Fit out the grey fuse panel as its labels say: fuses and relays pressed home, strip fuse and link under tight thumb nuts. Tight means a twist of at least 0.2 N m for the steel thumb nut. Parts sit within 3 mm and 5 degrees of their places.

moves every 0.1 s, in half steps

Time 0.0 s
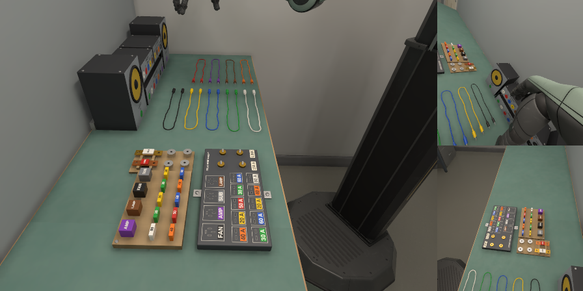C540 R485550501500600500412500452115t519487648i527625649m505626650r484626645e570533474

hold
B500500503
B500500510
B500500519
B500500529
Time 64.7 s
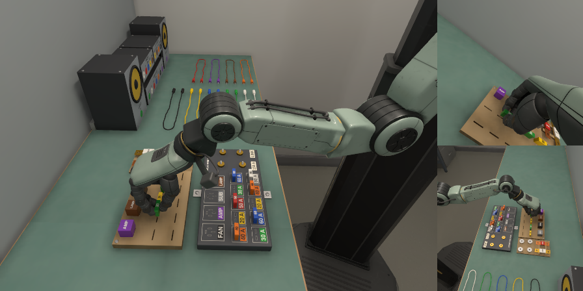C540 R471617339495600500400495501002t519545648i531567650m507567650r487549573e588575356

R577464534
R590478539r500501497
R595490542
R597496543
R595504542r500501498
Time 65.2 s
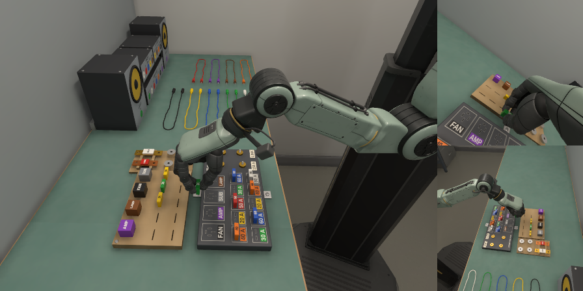C540 R495611349494600500400494501002t519545648i531567650m507567650r487550569e610581361

R594510541
R581516536
R564522529
R539528517
R516528509
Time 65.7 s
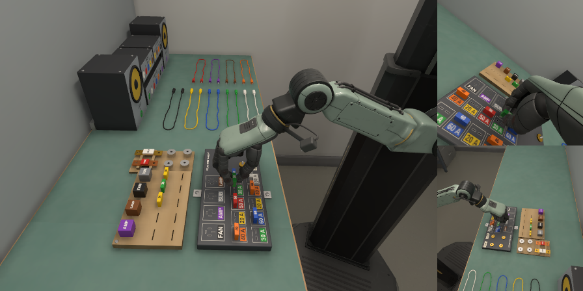C540 R514615358494600500400494501002t519545648i531566650m507567650r487551567e630583362

R503518502
hold
hold
hold
R500502500500504500500
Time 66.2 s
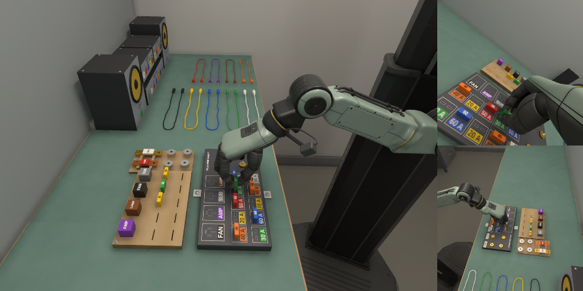C540 R514618358495600500400495501002t519545648i531567650m507567650r487551567e631582362

R497506501500508500500
R497510501
R500510500
R502510501
R500510500
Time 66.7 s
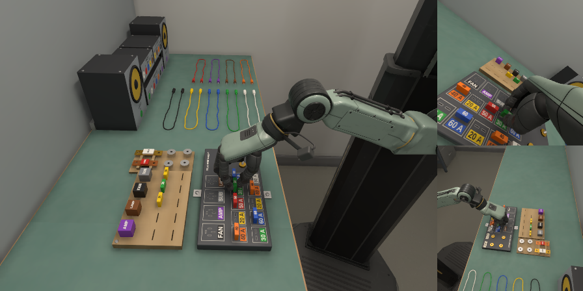C540 R514620358495600500400495505002t519545648i531566650m507567650r487551567e631582362

R500508500
hold
hold
R500508500t503527489i496485494m500487493
R500512500t503529487i496483493m499485492r500501500
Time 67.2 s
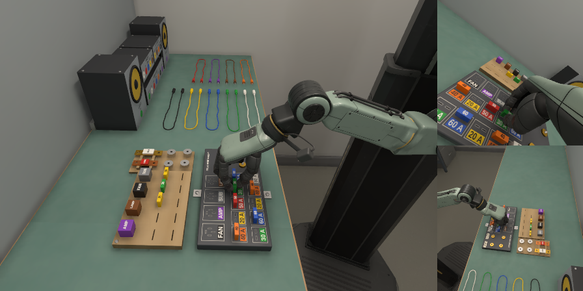C540 R514621358495600500400495505002t519545648i531566650m508567650r487551567e631582362

R503516499t504530487
R503518499
R502522501
R500522500
R502522501i497483493
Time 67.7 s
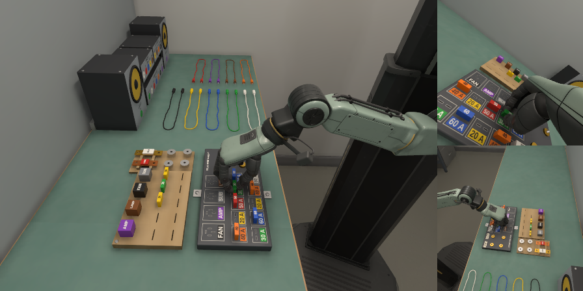C540 R514622358494600500400494505001t518546648i530566650m507567649r486552567e632582362

R502528501
R500528500501500498500
hold
hold
R500514500
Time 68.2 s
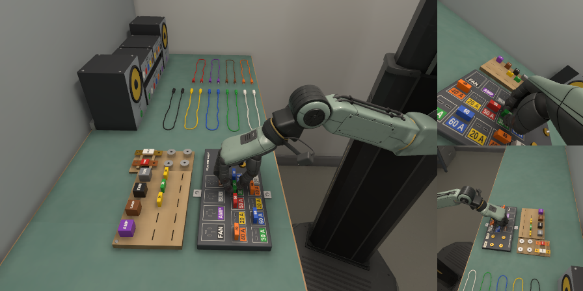C540 R514622358493600500400493505001t519546648i531566650m507567649r486552567e632582362

R502502501t503524491i497488495m500489495
R500500500t501508497i499496498m500496498
Rt500499500i500500499m500500499
R502500501i500501500
Rm500501500
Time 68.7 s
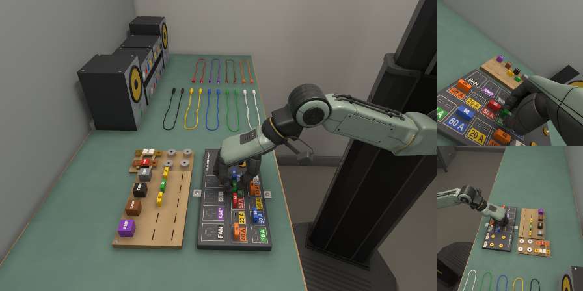C540 R514622358494600500400494505006t519544648i532568650m507569649r486552567e632583362

R500500500t500499500i499500500
Rt500497500i500502500m500502500
Rt500493500i500508500m500507500r500498503
Ri500508499r500497507
Rt501496500i499505499m501504500r500497508
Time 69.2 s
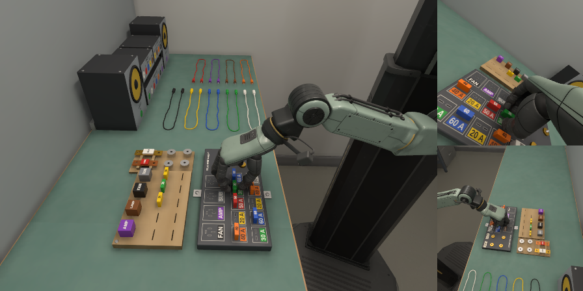C540 R514622358495600500400495505019t519537648i531575650m507575649r487549572e632582362

R500496500i499501500m501500500r500499507
R500482500r500500505
R498466499r500500504
R486444497
R469430494i500499500m500499500
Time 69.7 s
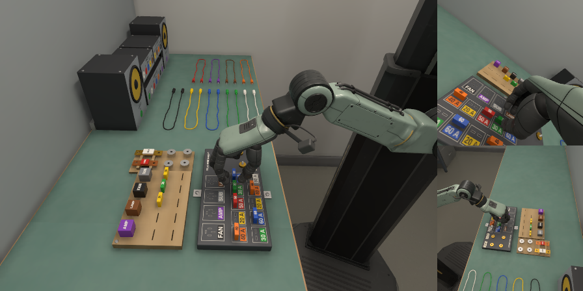C540 R512613358494600500400494505019t519537648i530575650m508575649r487549579e629583362

R444434489t500501500
R424448485t501511497i500494498m500495498r500500498
R412466480500498500500t500502500i500499500m500499500r500500501
R408482480t500505499i500497499m500498499r500500499
R408496480500498500500t501513496i499493498m500494498r500500497
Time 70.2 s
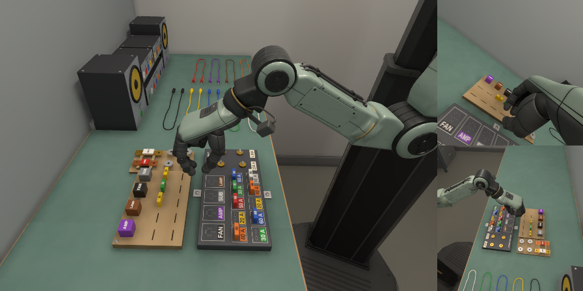C540 R490602353495600500400495504009t520543647i530571649m508572648r487549579e605580361

R408508480t500496501i500502501m500502501r500500501
R414526481t501505499i500498500m500497500r500500499
R422542484t499490503i501505502m500504502r500500502
R445550487501498503500r500500501
R467552493
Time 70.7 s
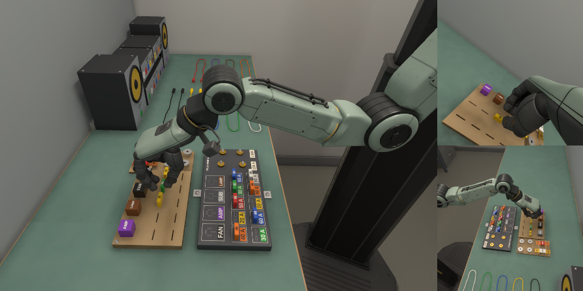C540 R470612349496600501400496502013t519540648i531573650m508572649r487548579e587574359

R486546497
R497534501
R502518501
hold
hold
hold
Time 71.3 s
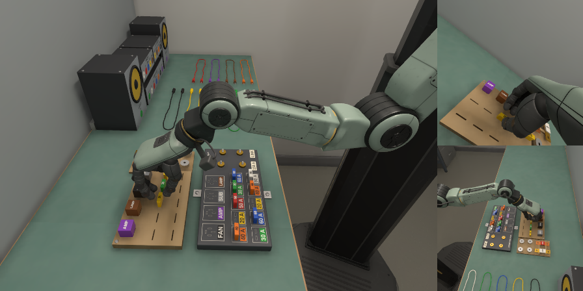C540 R469618349494600501400494502014t519539648i531573650m508573650r487548580e587574359

R502514501
R500524500
R500528500
R500524500
R502514501
